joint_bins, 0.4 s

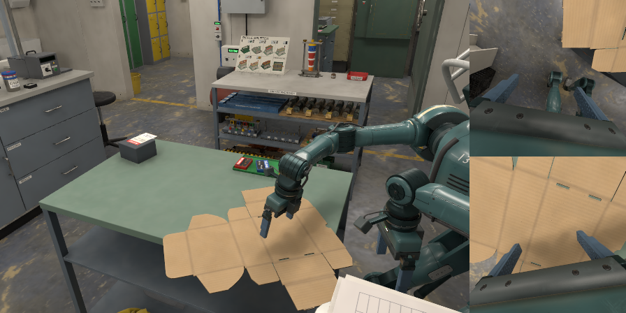R joints 88 -1 -82 56 -109 97 -82, 573 6 61, 16 -14 -98, -68 -73 -1, 110. L joints 130 63 -117 126 -70 89 -122, 348 252 129, -1 1 -100, -1 -100 -1, 110. Torso joints 250. Base. Camera 656 841 706, 4 -89 -45, -100 -3 -3

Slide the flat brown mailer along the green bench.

128 128 124 125 124 123 120 255 128 128 128 129 128 128 129 255 128 128 128 128
